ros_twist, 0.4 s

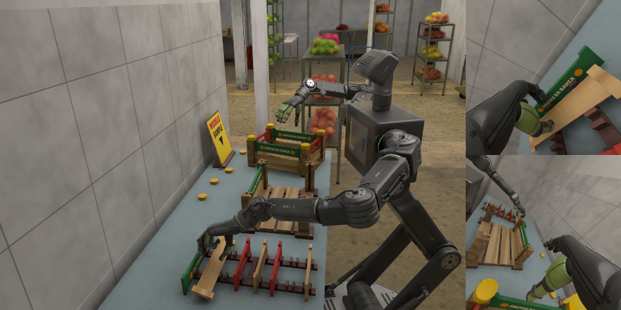R 280 -365 277, 30 28 -91, 67 62 41, 96, tips 15 -12 123, 21 106 124, 4 106 125, -13 107 122, -28 104 102. L 673 283 70, 36 22 -91, -91 31 -28, 44, tips 15 -17 125, 24 -76 125, 6 -76 125, -10 -41 66, -22 -39 60. Base. Camera 618 1231 804, -3 -92 -39, -100 7 -7

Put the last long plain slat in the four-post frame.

right_twist: {linear: {x: 0.000, y: 0.000, z: 0.000}, angular: {x: 0.00, y: 0.00, z: 0.00}}
right_gripper: {position: 0.096}
right_thumb: {thumb_x: 0.000, thumb_y: 0.000, thumb_z: 0.000}
right_index: {index_x: 0.000, index_y: 0.000, index_z: 0.000}
right_middle: {middle_x: 0.000, middle_y: 0.000, middle_z: 0.000}
right_ring: {ring_x: 0.000, ring_y: 0.000, ring_z: 0.000}
right_little: {little_x: 0.000, little_y: 0.000, little_z: 0.000}
left_twist: {linear: {x: -0.001, y: -0.005, z: -0.031}, angular: {x: 0.00, y: 0.00, z: -0.02}}
left_gripper: {position: 0.044}
left_thumb: {thumb_x: 0.000, thumb_y: 0.000, thumb_z: 0.000}
left_index: {index_x: 0.000, index_y: 0.000, index_z: 0.000}
left_middle: {middle_x: 0.000, middle_y: 0.000, middle_z: 0.000}
left_ring: {ring_x: 0.000, ring_y: 0.000, ring_z: 0.000}
left_little: {little_x: 0.000, little_y: 0.000, little_z: 0.000}
cmd_vel: {linear: {x: 0.000, y: 0.000}, angular: {z: 0.000}}
